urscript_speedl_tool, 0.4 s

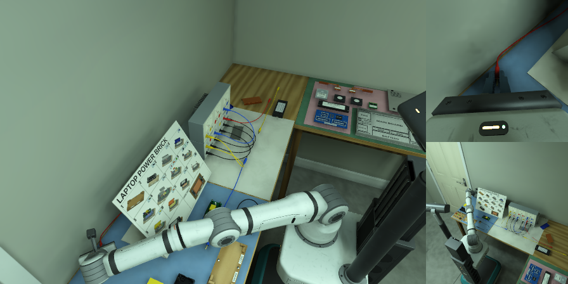R -409 949 466, -32 71 62, 89 1 46, 10. Base. Camera 965, -1 68 73, 100 1 0

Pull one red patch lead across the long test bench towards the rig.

speedl(in_tool([0.042, 0.005, -0.080, 0.02, 0.06, -0.03]), a=5)
rq_move(255)
set_base([0.000, 0.000, 0.000])
